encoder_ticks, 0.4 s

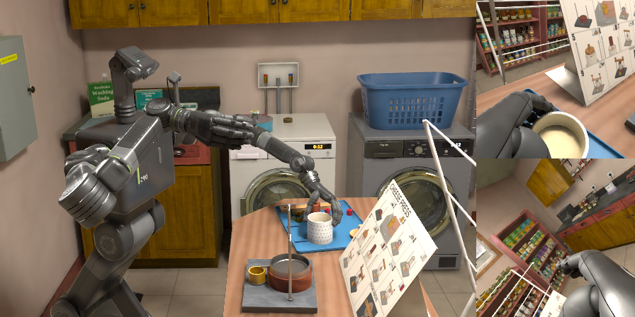R joints 98 50 -59 131 -145 93 -30, 475 -159 524, 80 57 -16, 59 -81 4, 96, tips 15 -12 123, 21 106 124, 4 106 125, -13 107 122, -28 104 102. L joints 60 68 -76 90 103 -27 21, 526 304 75, 3 -61 -79, -100 -5 0, 81, tips 15 3 124, 21 -93 125, 4 -93 125, -13 -91 122, -27 -89 109. Torso joints 347. Base. Camera 1035 -1310 874, -42 85 -32, 90 44 -3
3166,2617,1379,3542,401,3106,1705,96,15,-12,123,21,106,124,4,106,125,-13,107,122,-28,104,102,2733,2823,1178,3072,3221,1738,2286,81,15,3,124,21,-93,125,4,-93,125,-13,-91,122,-27,-89,109,347,0,0,2048

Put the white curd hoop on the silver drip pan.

3166,2617,1379,3542,401,3106,1705,96,15,-12,123,21,106,124,4,106,125,-13,107,122,-28,104,102,2733,2823,1178,3072,3221,1738,2286,63,17,-32,123,20,-75,125,4,-84,124,-13,-84,121,-28,-90,109,347,0,0,2048
